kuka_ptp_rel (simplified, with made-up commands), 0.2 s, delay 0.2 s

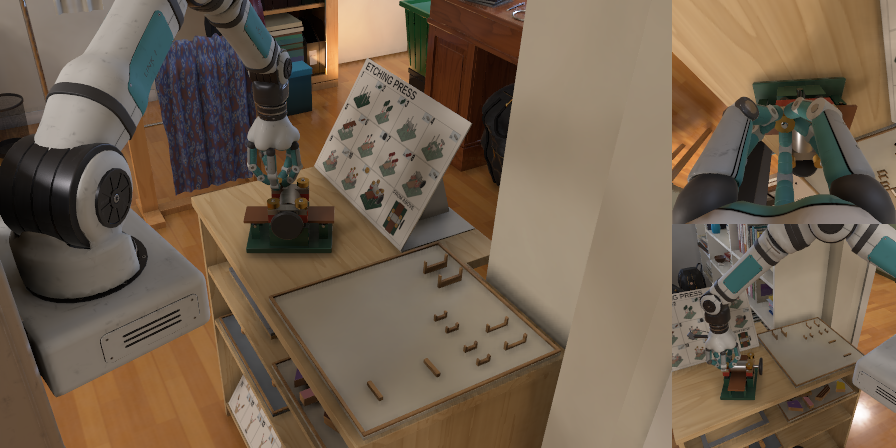R joints -34 53 81 0 45 131, 580 350 120, 0 0 -100, -13 -99 0, 19, tips 0 -15 144, 15 -7 145, 12 13 146, -10 17 147, -12 -11 144. Torso joints 742. Base. Camera -127 -704 842, 53 64 -55, 77 -64 -1

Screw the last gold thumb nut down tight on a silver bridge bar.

PTP_REL {A1 -0.02, A2 0.04, A3 -0.08, A4 -0.10, A5 0.09, A6 -1.53}
GRIP(7.5)
SET_thumb({thumb_x 0.0, thumb_y -11.1, thumb_z 6.1})
SET_index({index_x 16.0, index_y -13.2, index_z 12.1})
SET_middle({middle_x 14.2, middle_y 15.0, middle_z 12.1})
SET_ring({ring_x -11.1, ring_y 17.2, ring_z 11.1})
SET_little({little_x -14.2, little_y -8.9, little_z 9.1})
